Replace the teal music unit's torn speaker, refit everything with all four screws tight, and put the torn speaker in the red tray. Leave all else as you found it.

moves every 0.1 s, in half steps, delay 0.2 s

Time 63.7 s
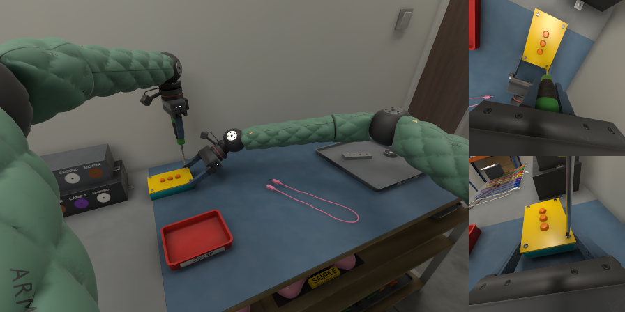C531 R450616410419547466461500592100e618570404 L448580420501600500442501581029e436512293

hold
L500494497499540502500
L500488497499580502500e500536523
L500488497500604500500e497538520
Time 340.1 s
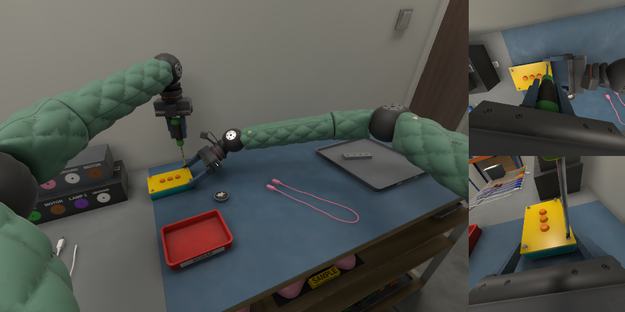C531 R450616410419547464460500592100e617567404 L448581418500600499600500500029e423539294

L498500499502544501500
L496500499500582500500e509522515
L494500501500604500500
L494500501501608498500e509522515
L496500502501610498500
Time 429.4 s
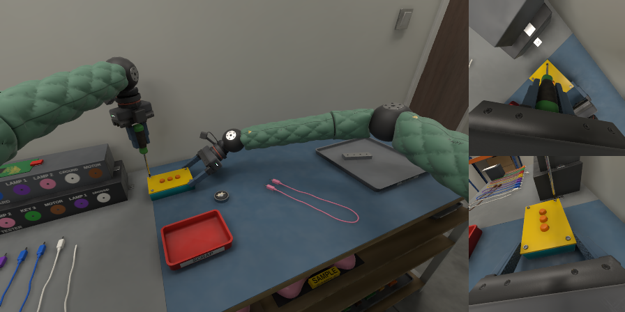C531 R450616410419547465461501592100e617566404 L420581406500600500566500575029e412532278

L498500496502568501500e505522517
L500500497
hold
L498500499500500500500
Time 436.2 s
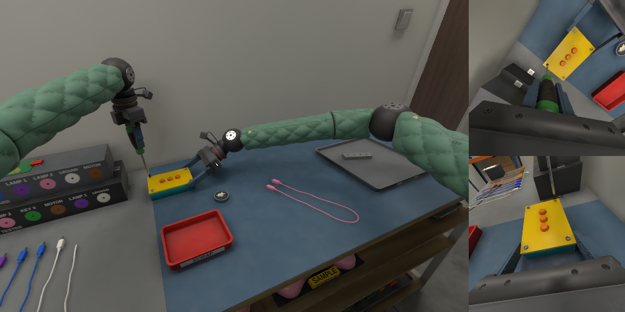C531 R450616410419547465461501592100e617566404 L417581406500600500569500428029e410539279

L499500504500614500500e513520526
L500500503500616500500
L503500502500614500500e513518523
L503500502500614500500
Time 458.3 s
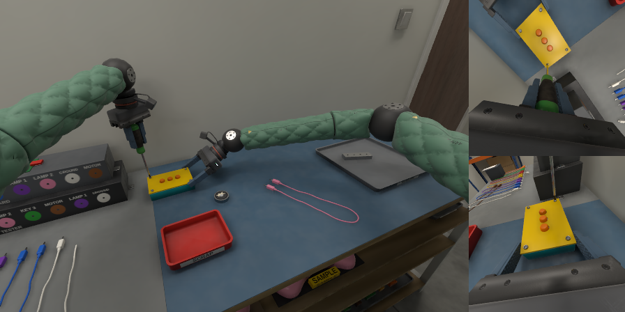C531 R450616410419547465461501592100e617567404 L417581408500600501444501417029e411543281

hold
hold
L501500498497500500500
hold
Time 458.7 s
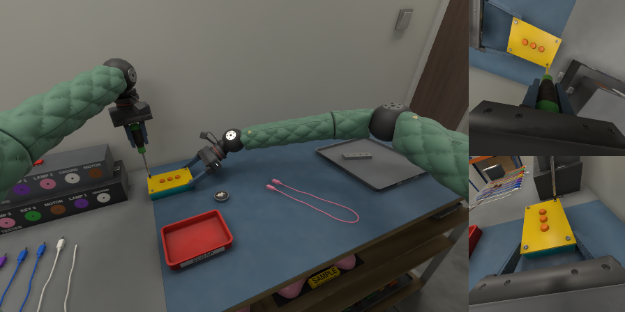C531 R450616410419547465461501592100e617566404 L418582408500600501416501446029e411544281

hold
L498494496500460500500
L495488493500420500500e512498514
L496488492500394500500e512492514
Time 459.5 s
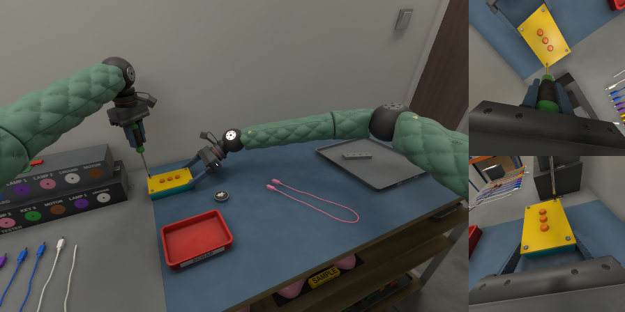C531 R450616410419547465461501592100e617566404 L417580407500600500467500406029e411542281

L502496491500390500500e508502512
L503496490500390500500e508500512
L505496491500388500500e510500513
L506496492500390500500e510500516
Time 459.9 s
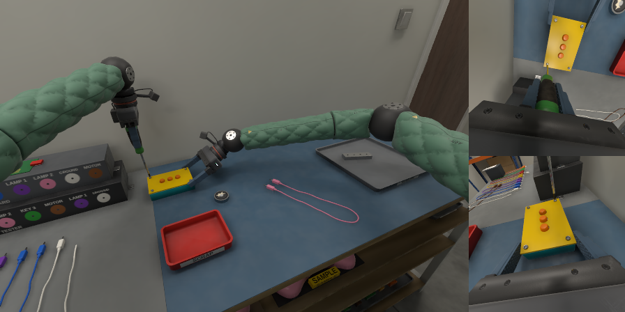C531 R450616410419547465461501592100e617566404 L417580406500600500544500410029e410540279

L509496495500388500500e512498517
L508496496500390500500e513496516
L507496498500388500500e515496520
L507496498500390500500
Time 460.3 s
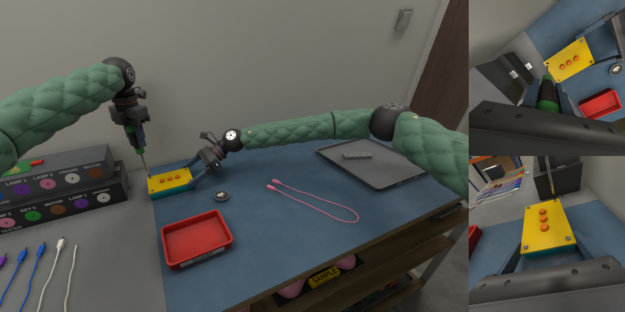C531 R450616410419547465461501592100e617566404 L418580405500600500595500469029e410537278

L508496499500386500500
L509496502500382500500e517498521
L508496503500382500500e519492521
L506494505502384501500e519492521
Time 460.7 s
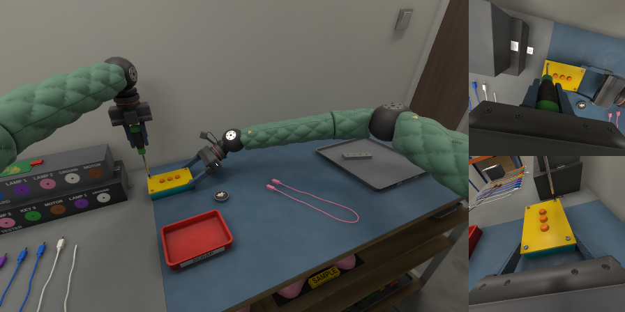C531 R450616410419547465461501592100e617566404 L420580405500600499588500547029e411535278

L503496505502384501500e518500525
L501496506500384500500
L501498506501382498500e518500525
L499502504500382500500
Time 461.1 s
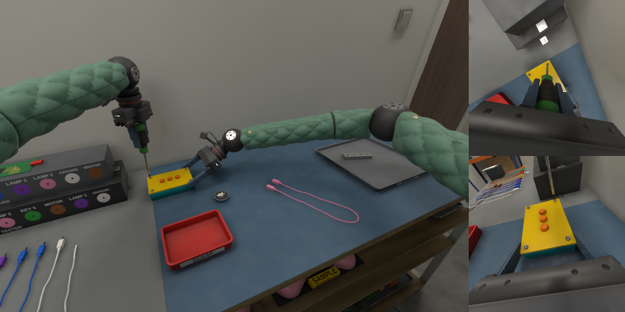C531 R450616410419547465461501592100e617566404 L420580406500600500524500597029e413531279

L498504503502382501500e518496525
L499506502
L501502496500514500500
L503500492500578500500
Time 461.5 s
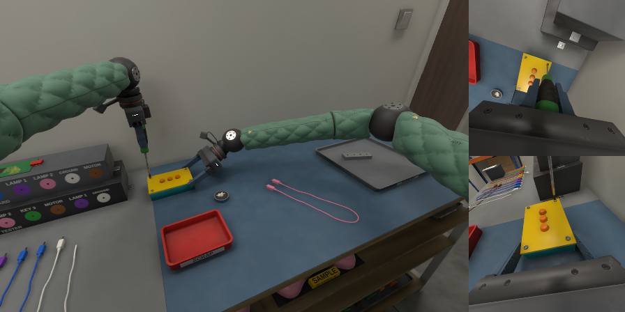C531 R450616410419547465461501592100e617566404 L420581408500600500444500583029e415528280

L503500490500604500500e499530517
L500500490498606499500e502526514
L500500490500608500500e500528516
L500500490499608502500e500530516
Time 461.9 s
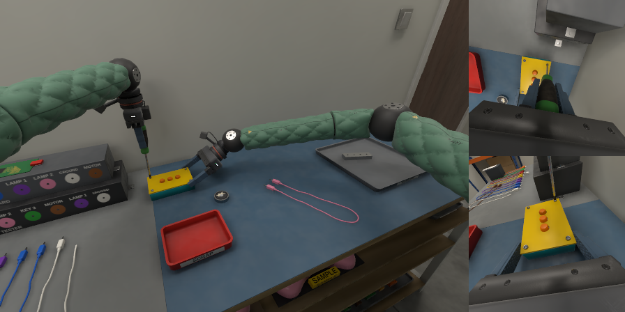C531 R450616410419547465461501592100e617566404 L421582407500600500474500597029e414530279

L497500490499606502500e500530516
L496500492498606499500e502530517
L493500492498604499500e502530517
L495500493499604502500e503528518
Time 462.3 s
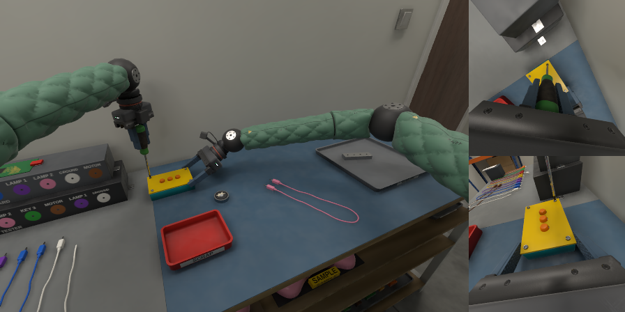C531 R450616410419547465461501592100e617566404 L421582406500600500541500591029e412532278

L495500493499604502500e503528518
L494500495500606500500e505526519
L492500497500608500500e505526519
L494500498499608502500e507528521
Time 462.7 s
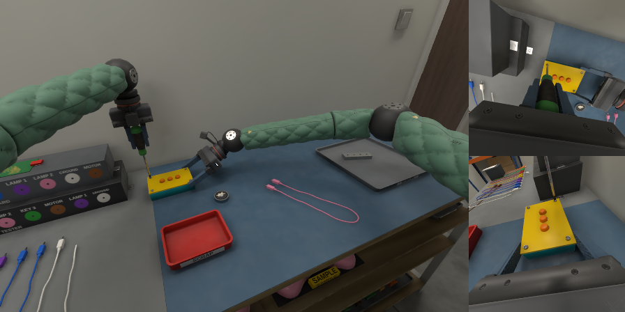C531 R450616410419547465461501592100e617566404 L419582405500600500595500531029e411536278

L494500501499608502500
L496500499500584500500e508522522
L498500499500542500500
L500500497
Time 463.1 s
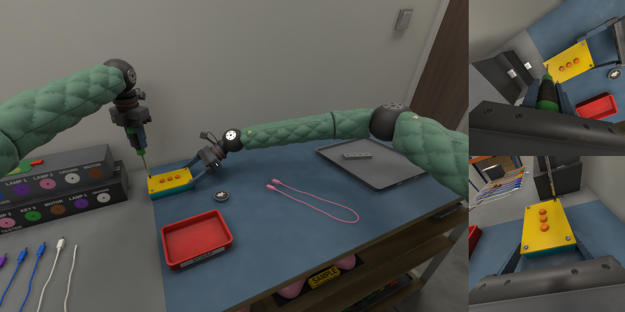C531 R450616410419547465461501592100e617566404 L418582405500600500594500466029e410539278

hold
hold
L500500497500524500500
L498500499500550500500
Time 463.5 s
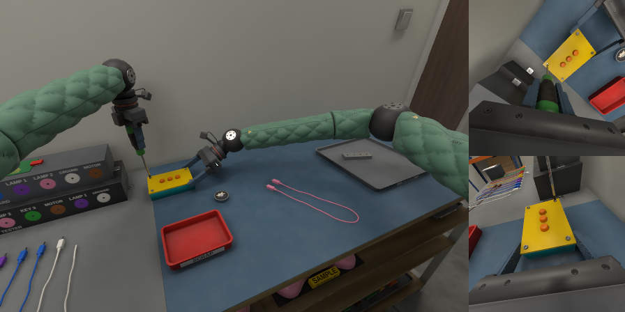C531 R450616410419547465461501592100e617566404 L418582405500600500581500441029e410539278

L497500500500562500500e511518522
L499500502500560500500
L500500500500562500500
L500500500500562500500e511516522
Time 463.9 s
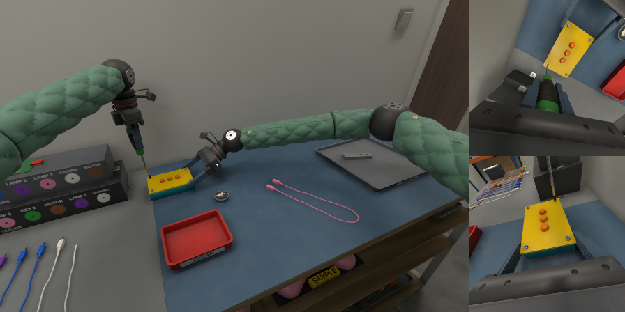C531 R450616410419547465461501592100e617566404 L417582406500600500558500419029e410540279

L500502500500562500500
L500500500500562500500
L500500500500562500500
L500502500500560500500e511514524
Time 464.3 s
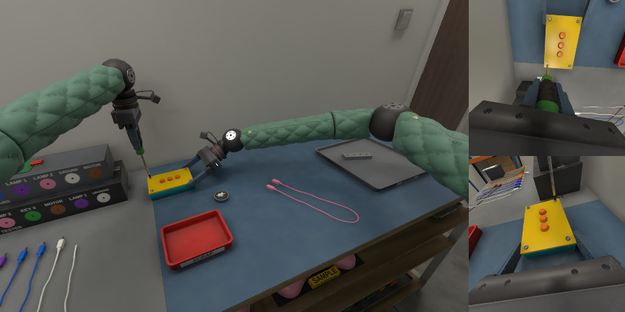C531 R450616410419547465461501592100e617566404 L417582406500600500518500402029e411541280

L501500498500546500500
L501500498500532500500
L501502498498524499500
L501502498498522499500
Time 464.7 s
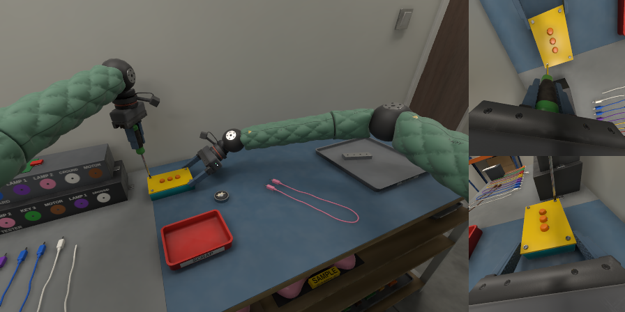C531 R450616410419547465461501592100e617566404 L417582407500600501483501402029e411542280

L501502498500522500500
L501502498500522500500
L501502498498522499500
L501502498497522500500
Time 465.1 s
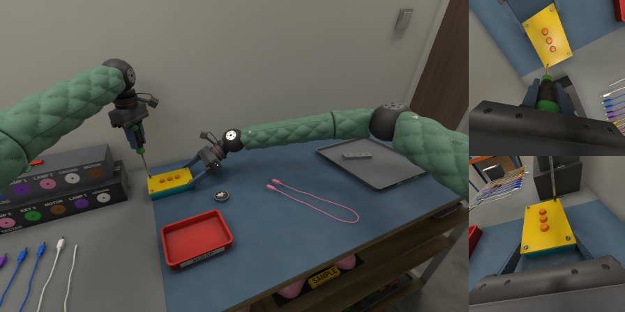C531 R450616410419547465461501592100e617566404 L417582407500600501469501405029e411542280

L502502497499522502500
L502502497500524500500
L502502497500524500500e511508519
L501502498498522499500
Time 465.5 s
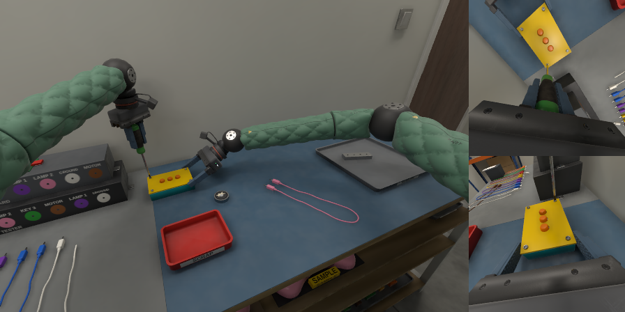C531 R450616410419547465461501592100e617566404 L417582408500600501457500410029e411543281

L501502498497522500500
L502502497497524500500
L502502497500524500500
L500496497500494500500
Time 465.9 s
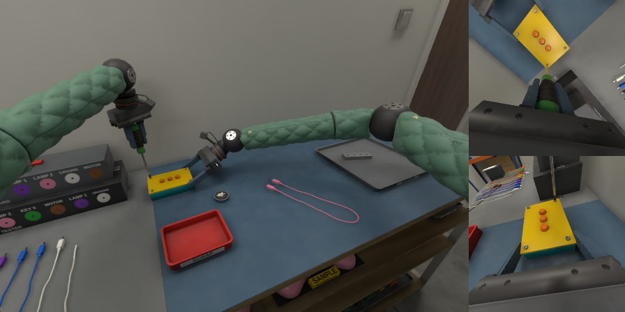C531 R450616410419547465461501592100e617566404 L417582408500600501443500418029e411543281

hold
hold
hold
hold
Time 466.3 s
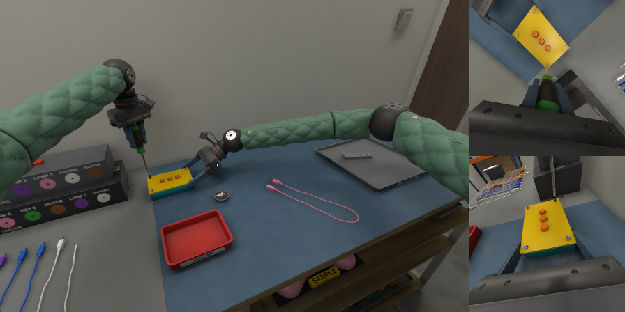C531 R450616410419547465461501592100e617567404 L417582408500600500443501418029e411543281

R501496496500500500510 L502488497
L502478497
L502456497
R504494501 L505444494501500498500e518482517
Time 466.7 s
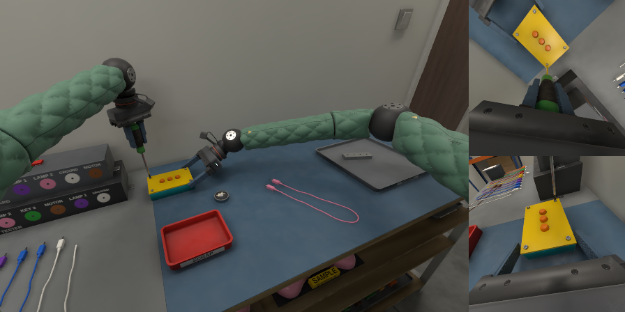C531 R450616410419547465461501592110e617566404 L417581408500600501443500418029e411543281

R521478506 L520448485507502495500
R540458511 L537462476510504490500
R562438503504498495500 L551482464513506487500
R576426489506492492500 L561492459514508483500
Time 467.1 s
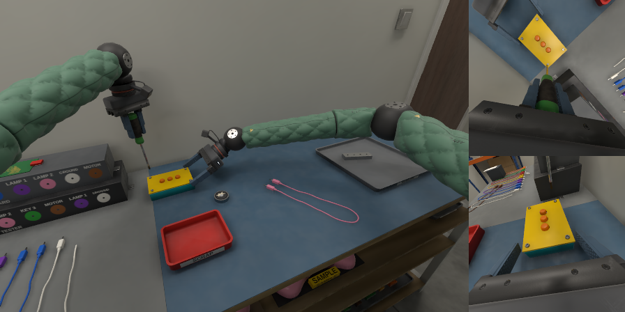C531 R453614411419547465461501592110e619566404 L420572406502600503443504418029e411539280

R583418464508488486500 L566496456517510482500e467534461
R586422446509484482500 L567498454518510481500e468532459
R584422436512482482500e542426482 L566496456518508481500e472534462
R587424436511480480460e542432480 L566496456518508481500e472538465
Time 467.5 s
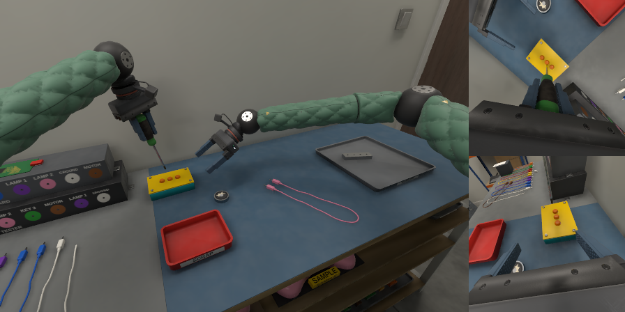C531 R468599407424554463456500590110e632554403 L433570398513598514439519423029e404543270

R583426438509480482460e536442480 L566494458518510484500e475536467
R577430441508480483460e532452482 L568496457519510482500e476540466
R560446451506484487473 L566496456519508482500e478542467
R539466457504488488500 L566496456519508482500e479540465
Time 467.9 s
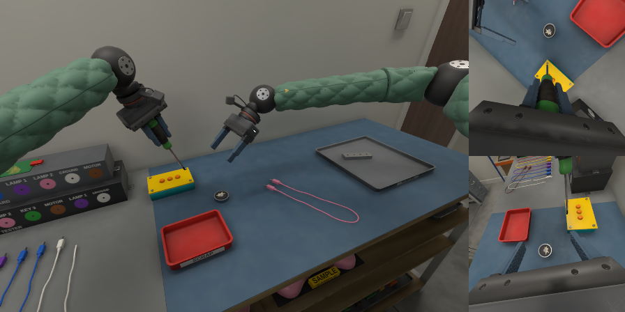C531 R486584394437565458444499583078e644538398 L447569389526593525438536431029e397548259

R512494466502492491500 L566494456518508484500
R493512474 L566496456520508485500
R490514484 L567496461520508485500
R496504492 L572500468520508485500e489538481
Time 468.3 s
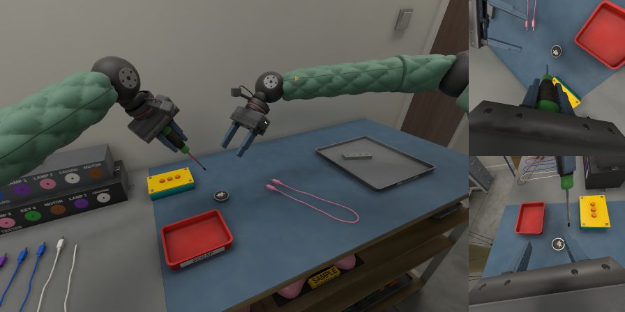C531 R492579387445571456438501579062e649531395 L461569381538585536439552440029e392554250

L575504483516506487500e499530504
L574510500512504492500e507526526
L572518522507504495500e515520548
L564522536e519514556
